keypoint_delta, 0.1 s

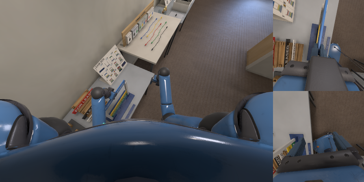R 184 735 416, -2 99 14, 94 7 -32, 94. L -177 682 297, 20 90 38, 88 0 -48, 9. Base. Camera 1039, 0 90 43, 100 0 0

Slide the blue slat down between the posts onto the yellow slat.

R500500500 L500506500492501505508501496 B500500500
